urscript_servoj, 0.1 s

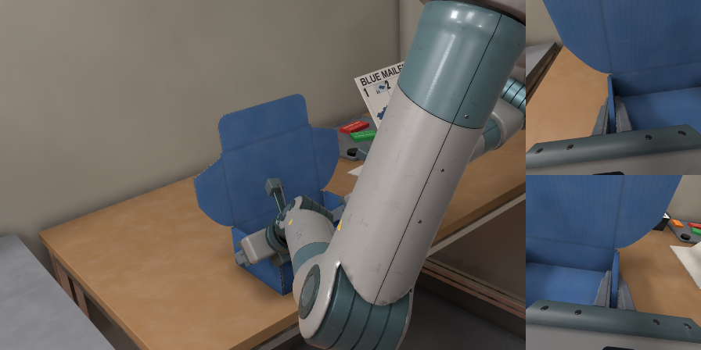R joints 20 22 -77 100 -30 -88 97, 520 -123 811, 77 -26 -58, -31 -95 0, 11. L joints 12 27 -53 97 -15 -41 53, 595 105 811, 77 -24 -58, -30 -95 0, 10. Torso joints 897. Base. Camera -94 857 1402, 59 -71 -38, -79 -60 -10
servoj([0.3437, 0.3851, -1.3405, 1.7398, -0.5295, -1.5295, 1.6845]) # right
rq_move(234) # right
servoj([0.2111, 0.4739, -0.9213, 1.6929, -0.2619, -0.7209, 0.9305]) # left
rq_move(235) # left
set_torso([0.897])
set_base([0.000, 0.000, 0.0000])

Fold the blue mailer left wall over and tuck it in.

servoj([0.3401, 0.3856, -1.3501, 1.7267, -0.5599, -1.5249, 1.7001]) # right
servoj([0.1853, 0.4489, -0.8967, 1.6543, -0.3356, -0.6789, 0.9635]) # left
rq_move(238) # left
set_torso([0.896])
set_base([0.000, 0.000, 0.0002])
